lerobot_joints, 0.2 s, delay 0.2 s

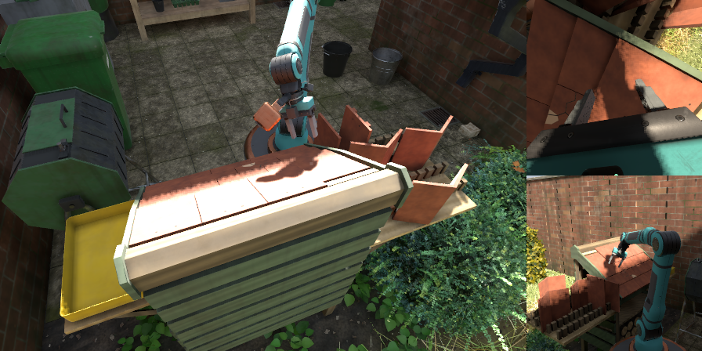R joints -19 -20 121 24 65 8, 456 219 948, 12 43 -90, -8 90 42, 72. Base. Camera 1204 502 1630, -57 -34 -75, -51 86 0
{"j1.pos": -18.5, "j2.pos": -19.8, "j3.pos": 121.4, "j4.pos": 24.0, "j5.pos": 64.9, "j6.pos": 7.9, "grip.pos": 65, "forward.pos": 0.0, "left.pos": 0.0, "turn_left.pos": 0.0}

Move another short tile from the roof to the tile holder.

{"j1.pos": -11.8, "j2.pos": -16.1, "j3.pos": 120.1, "j4.pos": 33.6, "j5.pos": 55.9, "j6.pos": 17.5, "grip.pos": 65, "forward.pos": 0.1, "left.pos": -0.1, "turn_left.pos": 0.0}
